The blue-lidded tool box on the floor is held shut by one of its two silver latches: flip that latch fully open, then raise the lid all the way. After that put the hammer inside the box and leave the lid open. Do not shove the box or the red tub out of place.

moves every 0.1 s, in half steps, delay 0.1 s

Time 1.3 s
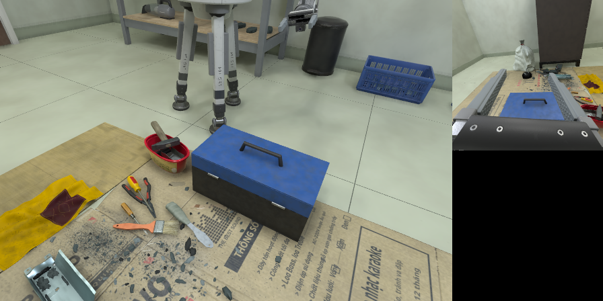C538 R559542459464507407410522537080e582459553

hold
R500506500
R500518500e500518500
R500530500e500530500
R500530500e500530502
R500518500e500518500
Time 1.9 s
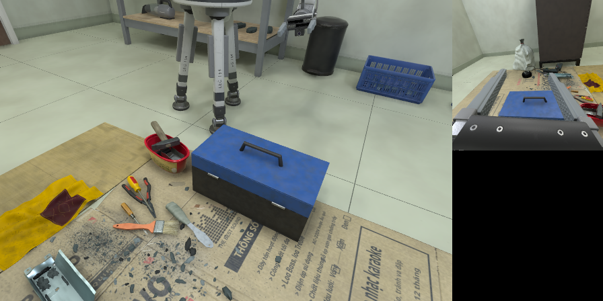C538 R559547459464507407410522537080e582464553

hold
R500500500
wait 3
R500500498498500498500
R498500496496502494500
R496500494494504488500
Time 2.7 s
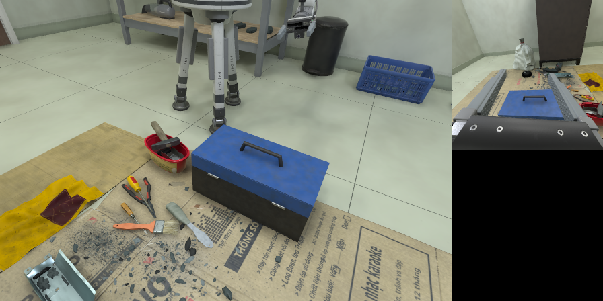C538 R559548459464506407410524536080e582465553

R492498490491506482500e500502490
R490496488487506476500e499500482
R489496484485506469500e501500478
R487496482481508463500e499500474
R483494477477510459500e499500472
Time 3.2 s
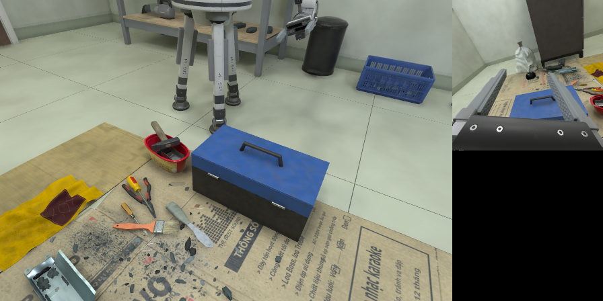C538 R557547457461505408417542537080e582466550

R479500477476512455500e499512472
R473498475472516449500e499506468
R455516476472522441500e496506456
R418554485478540431500e492512436
R385604514497560430500
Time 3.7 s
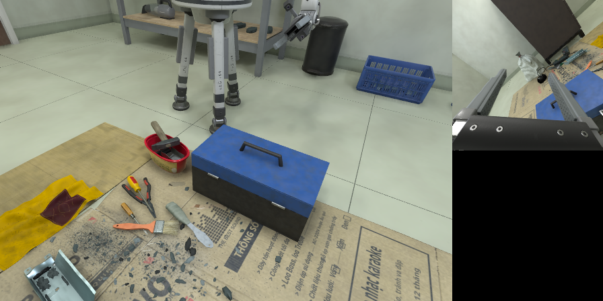C538 R548549450449505414456584532080e581468537

R380646548518570433500
R405664575532566437500
R441662586534562437500
R475656587529560431500e489524474
R509644574519558427500e494528490
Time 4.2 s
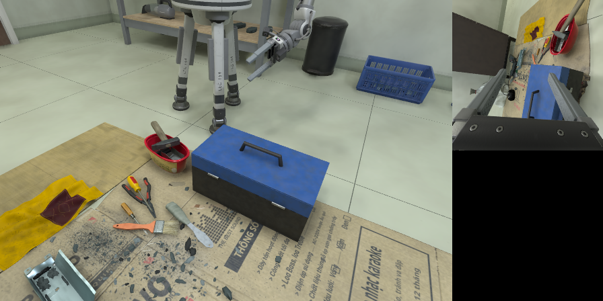C538 R524587465427555460532579552080e575471515

R544630552507556424500e483524465
R555612526499558426500e465512429
R564586498489554430500e464508435
R561564466476552435500
R550546442468550443500
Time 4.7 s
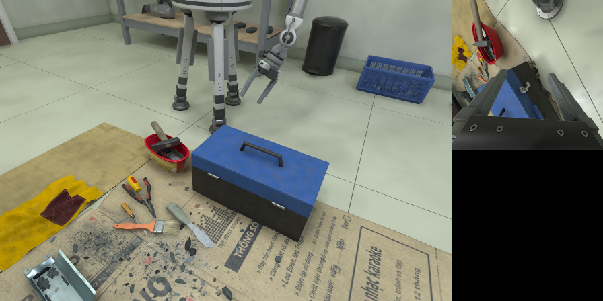C538 R535615473464592486590539521080e569476504

R535528423464548449500e456508438
R519514417461546459500e456508442
R505504418461542469500e462510455
R498498436463534477500e467512463
R500498456469526483500e471512469
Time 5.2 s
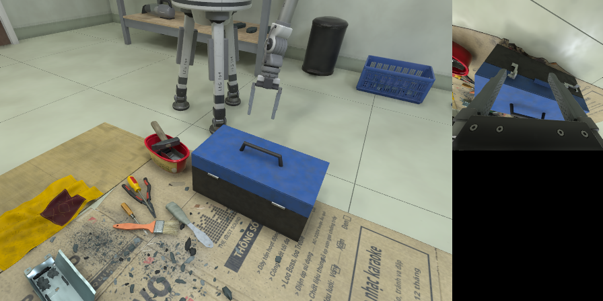C538 R542620453490593464597501475080e559479491

R501500476474520491500e475514475
R506500492480514495500e481512483
R508504504486510499500e484514487
R508504510490508502500e486512490
R506504510492508504500e488510492
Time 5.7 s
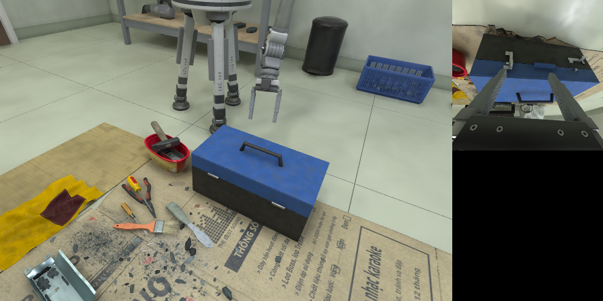C538 R543621450488585448592490462080e554482487

R504502510e494508496
R502502506498502502500e500504500
R500500504e500502500
Re500500500
R500500500
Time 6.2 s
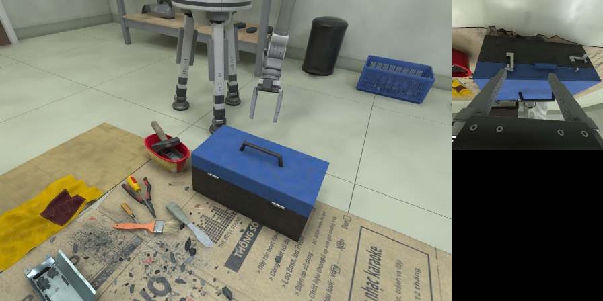C538 R543621452485583446591490460080e554483486

hold
hold
R492520488
R485540473
R479556465
R481556463500500500500
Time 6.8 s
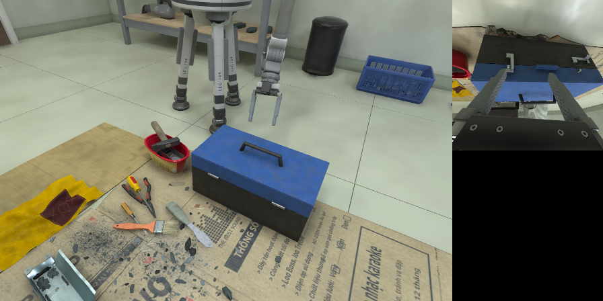C538 R541627448485583446591490459080e551490486

R485550467
R493538474
R511522476500500498500
R525512477498500496500
R533510473498500494500
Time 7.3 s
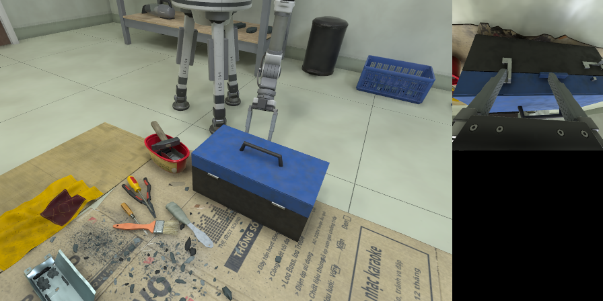C538 R540637440485583446591490459080e547499486

R531516475498500492500
R527524479498498492500
R521530485498498492500
R516532489498500494500
R512532492498500494500
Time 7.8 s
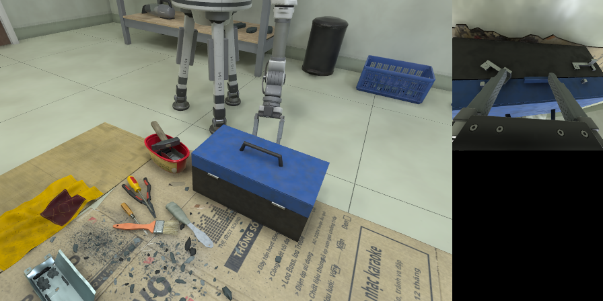C538 R547642435491583445590483460080e545507488

R506528496498498494500
R502524498
R500516498
R502502500500500498500
R508484508
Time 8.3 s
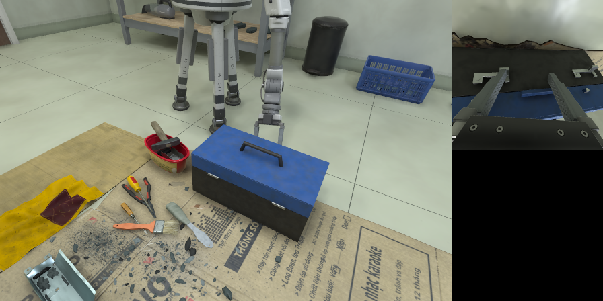C538 R548648435493583444590481460080e542512490

R516468513
R532468503500500496500
R543480486500502494500
R545492476500504494500
R541498475498502494500
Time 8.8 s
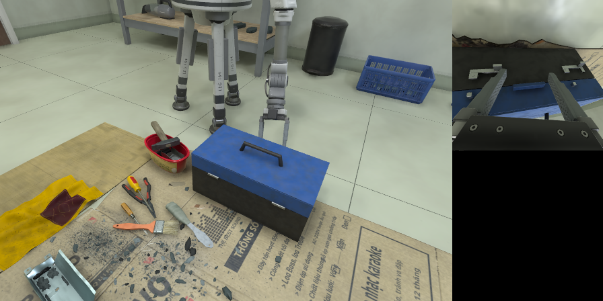C538 R555642434496583444589477459080e545507489

R525500485
R510500494500500498500
hold
hold
hold
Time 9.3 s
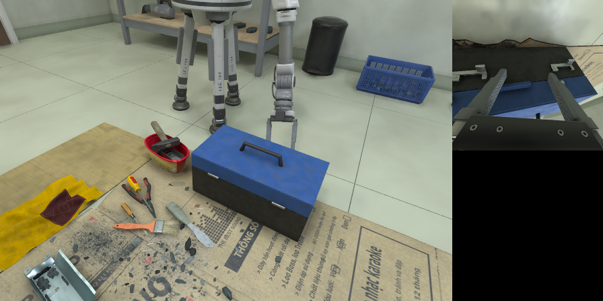C538 R560642431497583444588475459080e545508490

R492506490
R487510482
R485506477
R491490482
R494468490498500500500
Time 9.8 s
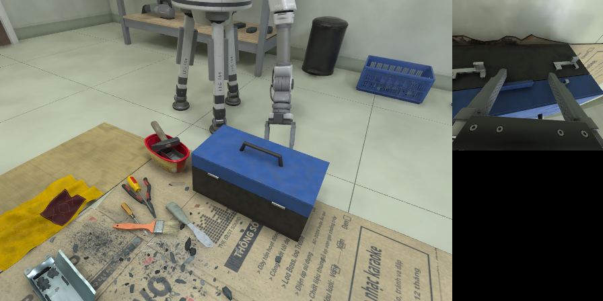C538 R558643428497583444588475459080e543510489

R498446492494498498500
R496430488490496498500
R491424480486494497500
R483420469484498493500
R477422461484504487500
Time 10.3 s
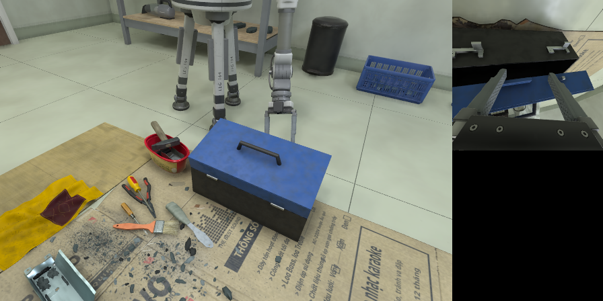C538 R556626425502578438588469463080e544493481

R475426459487516482500
R474428457491526476500
R469434459495532470500
R465440461497536466500
R461448465499538466500
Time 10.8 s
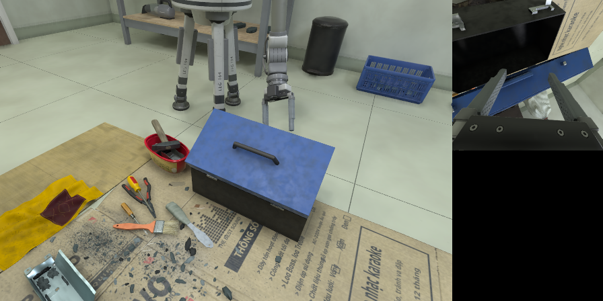C538 R550610416504574432571450450080e536481473

R459452467501540468500
R455456466501540468500
R453460468499540468500
R447460466499540468500
R439464466501540470497
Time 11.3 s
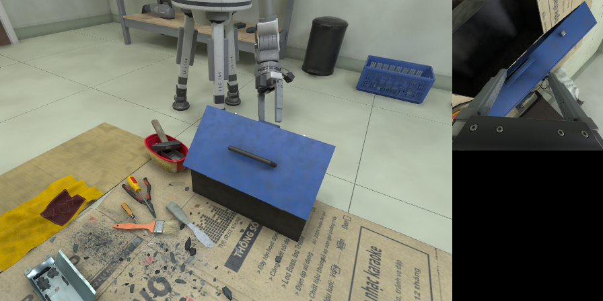C538 R538598407501573432527434430080e515469463

R433474460501534474500
R435488458499528480492
R438502454498520488500
R440512452500512494500
R438512450502506500500
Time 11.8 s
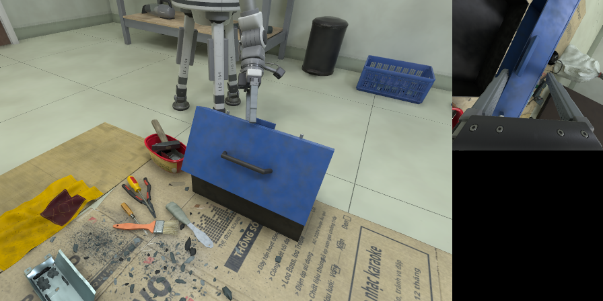C538 R522595395497573432500432427072e500469461

R436506452504504502500
R436506456506504502500
R436508454508504502497
R440512454508504502500
R440514454508504502500
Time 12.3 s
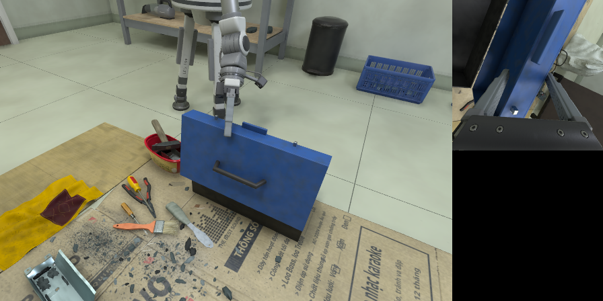C538 R507597384494576435499435424069e496472460

R449516460508504502500
R457518464504504502500
R469516469502502502500
R473516473
R479514477
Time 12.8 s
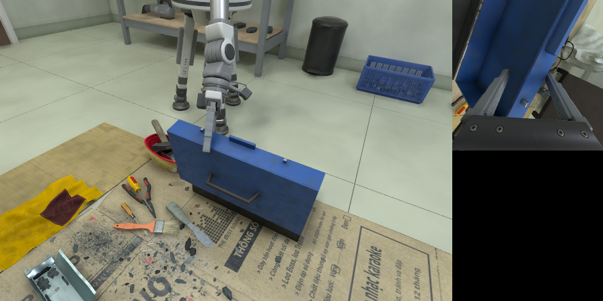C538 R495601374490579439498439421069e498480461

R483512481500500502500
R490506488
hold
hold
hold
R501480516500502500500
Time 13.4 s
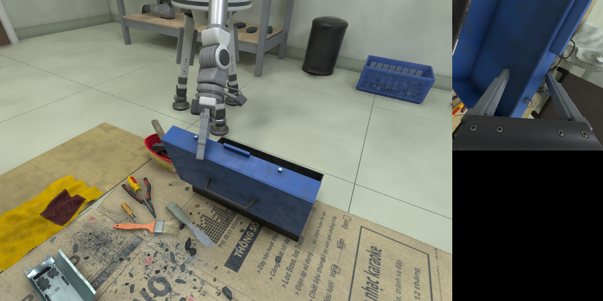C538 R492603370490579439498439421069e500486462

R505458534
R508444552502502496500
R509446570504506494500
R507462594509514486500
R502482616513522478500
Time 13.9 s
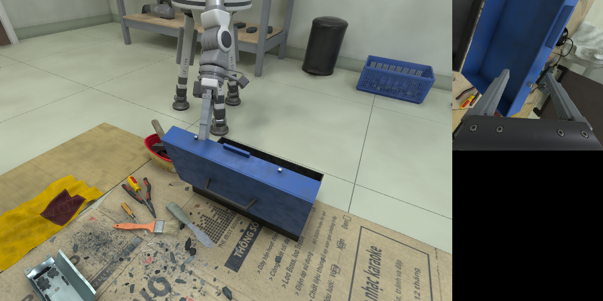C538 R493593380490579440495440421069e492468460

R488502624515526475500
R478514623515528473497
R460532615515526473500
R442546606515526475500
R431556596513524476500
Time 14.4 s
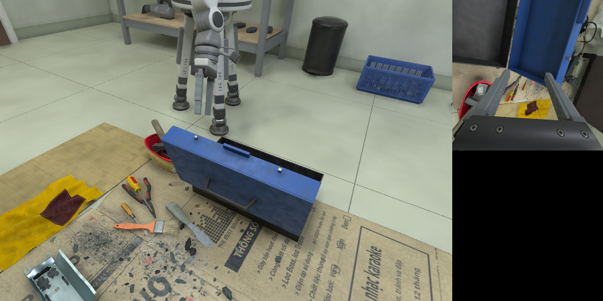C538 R488595413497588453463455419066e464460465

R427558587513524476496
R425562587513522476500
R425560585513522478497
R425560585513522478500
R425560583511522478497
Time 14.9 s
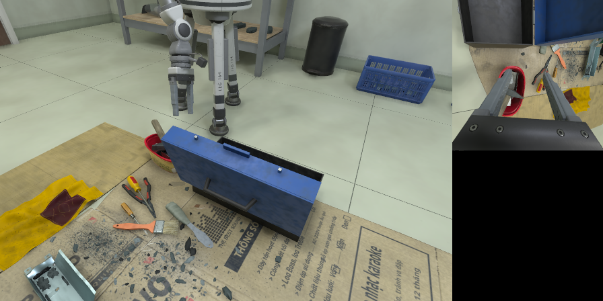C538 R469610436506593463439474425059e435474481

R425560583511522476500
R425560585513522476500
R425558583513522478500
R425558585513522478495
R427558583511522478500
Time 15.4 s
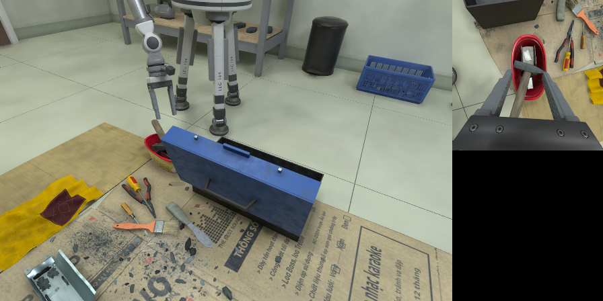C538 R449625458518594471422496437051e417488504

R433554578511522480500
R444544564509518484500
R460530545506512488500
R479516523504506494500
hold
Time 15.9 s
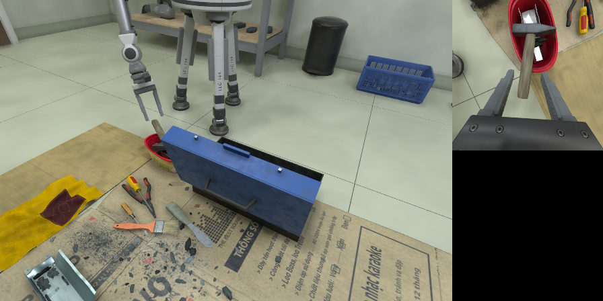C538 R436636473527593474414511450051e413496516

R500500500
hold
hold
R510504490510500510500
R521510483521500523503
R527518481529500531500
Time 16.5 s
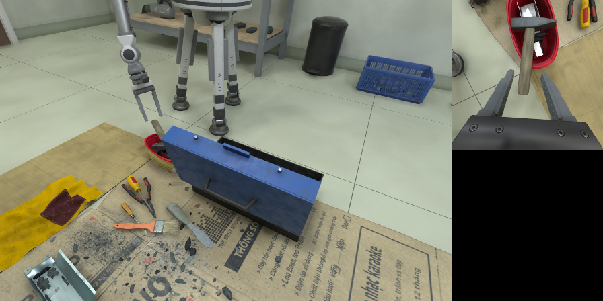C538 R436637473524595479413511451051e418494506

R522522487531500533500
R504532506521500525500
R485544529510500512500
R483554535504500504500
R491550520
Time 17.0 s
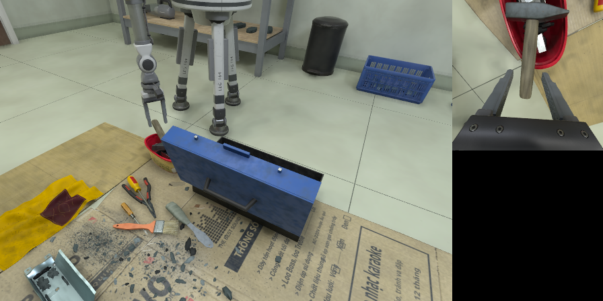C538 R438644474504600496412502452054e435496486

R498544506
R500540502500500500460
R500528500500500500460
R500512500500500500460
R500500500500500500466
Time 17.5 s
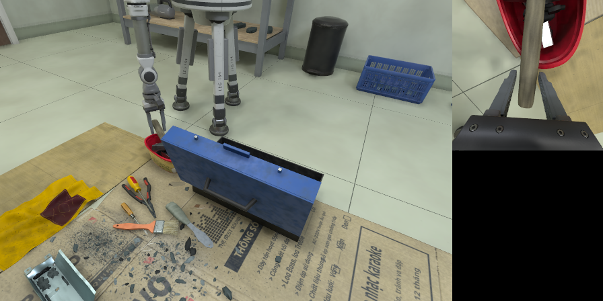C538 R437656476504600496412502452028e439507489

hold
hold
R502480492490500496500
R503458484480500489500
R505442474473500485500
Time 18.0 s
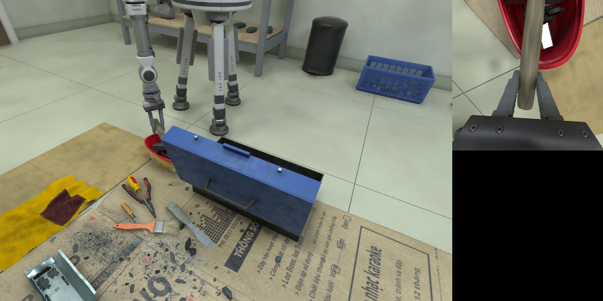C538 R437653475506600493412502452028e436506490

R509436470469500483500
R513432464467502485500
R515430463471502485500
R515430467480502491500
R515424473
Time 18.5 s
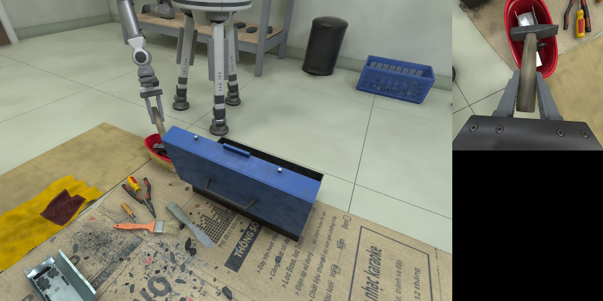C538 R441637468519593469413502452028e415499514

R527424471
R541426465496500500500
R559430462e507444460
R570432458498500498500e516446451
R576438457e524452445
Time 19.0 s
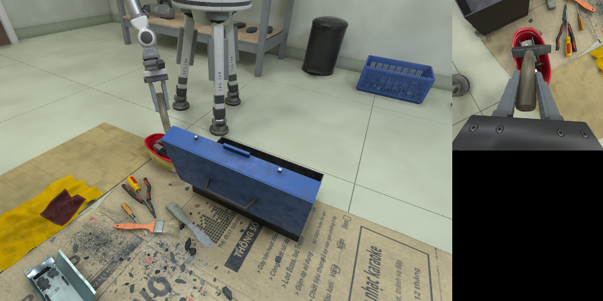C538 R453616458518593467412500452028e415481506

R580444457
R586454451498502498500
R592464447
R596476445
R602486444
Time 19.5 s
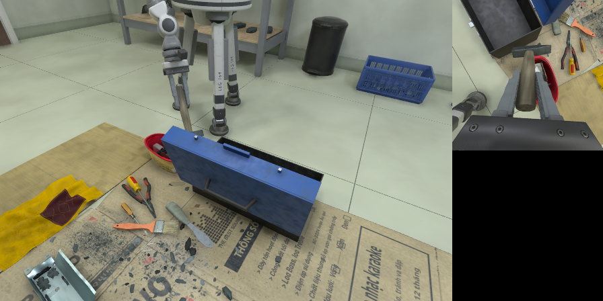C538 R475606446518593467412500453028e426474489

R604494442
R604496442496500498500
R602496442
R602498442
R602496440
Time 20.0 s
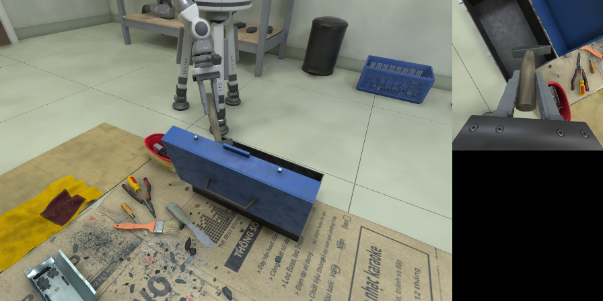C538 R499606432518592466412500453028e442476476

R598498444
R582496453
R559496468
R531496483
hold
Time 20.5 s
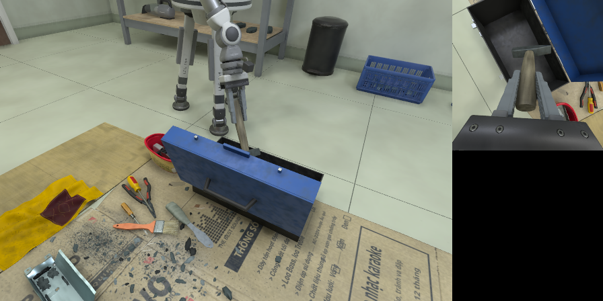C538 R520605421518592466412500453028e466476465

R500498498
hold
hold
Re520486493
Re543472486
Re555466484
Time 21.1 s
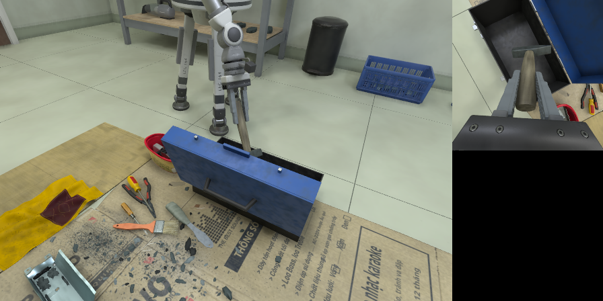C538 R521606421519592466412501453028e470473463

Re550470488
R500496498498502502500e548474490
Re542482492
Re538482495
Re534482497
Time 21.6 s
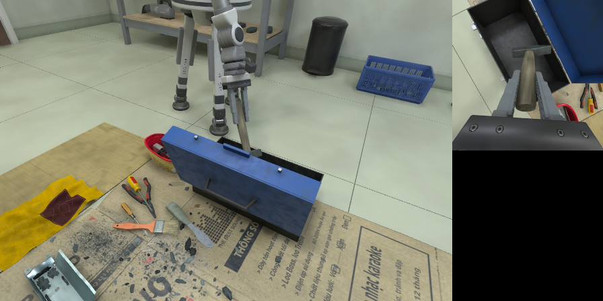C538 R520606421518592466411500454028e483467461

Re536488497
hold
R500498500e530490499
R502520494500498498500e528516497
R510546488
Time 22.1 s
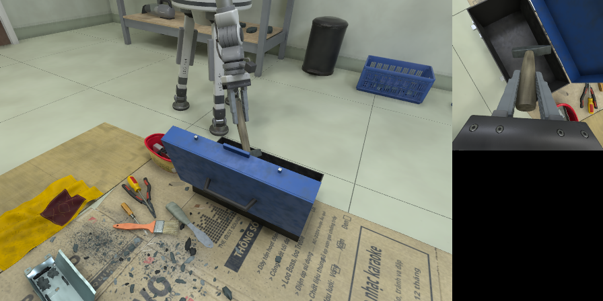C538 R521606420518592466411500454028e492466460

R513580484498496500500
R519596479496494500500
R521608479498494500500
R521608477498494500500
R515592483
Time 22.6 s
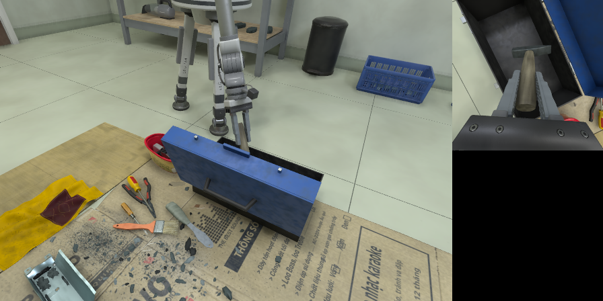C538 R525629415519593467414500450028e496494464

R506568490496496498500
R502548500496498498500
R494536510
R489528516
R485528521
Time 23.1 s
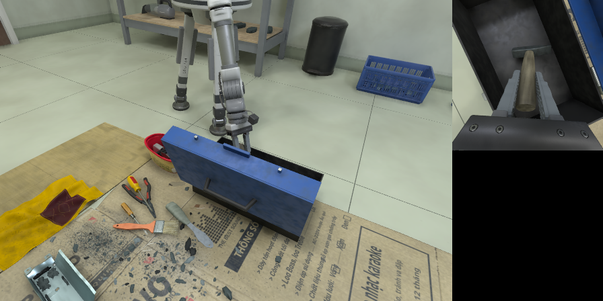C538 R526644415520592467415500448028e495510471

R481536531498500500500
R481538531
R485530525
R489522516
R490518512498502502500e512514504
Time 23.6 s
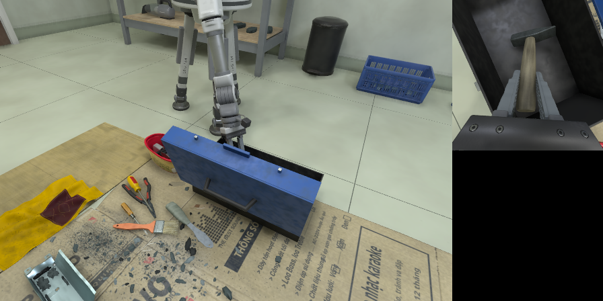C538 R522651421522591466415501447027e490516474

R490518512e528510501
R496514510500500502500e532506499
Re522504499
hold
hold
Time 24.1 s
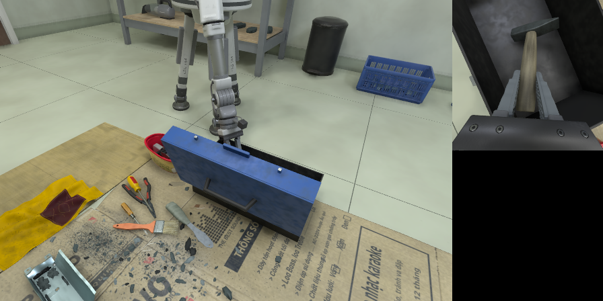C538 R520654423523590464415500448027e492518475

hold
R500504502504500502519
hold
hold
hold
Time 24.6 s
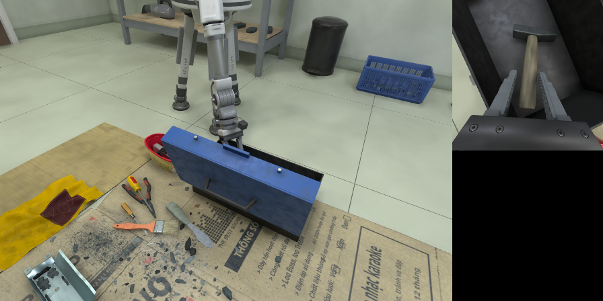C538 R520655424522591465415501448046e493518475

R500490500500500500503
R498468502
R498442504498502500506
R496422508498506500500e506404452
R495414514496514498510e496402458
